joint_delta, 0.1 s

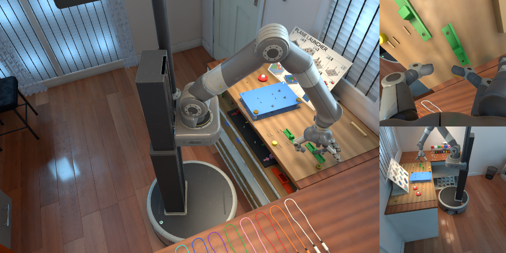R joints 10 37 2 106 -14 43 -4, 583 -80 859, 0 0 -100, 97 -23 0, 39, tips 0 -32 158, 30 124 157, 0 30 160, -30 124 157. Torso joints 757. Base. Camera 85 -848 1955, -5 65 -76, 100 1 -5

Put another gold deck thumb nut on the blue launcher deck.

R557540535438456525340499t500500500i500500500m500500500r500500500 B500500500
